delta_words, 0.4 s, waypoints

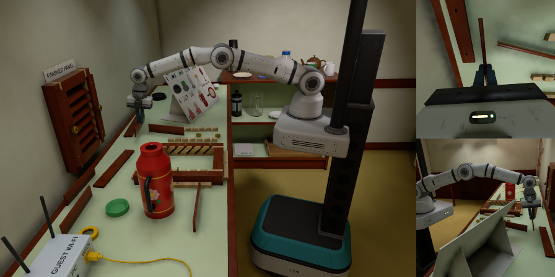R -343 521 1261, -13 99 -1, 99 13 -1, 6. Base. Camera 1401, -1 44 90, 100 3 0

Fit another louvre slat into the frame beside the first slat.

R right 50 up 30 near 70 tipaway 1 cw 1 tipleft 9 close 6
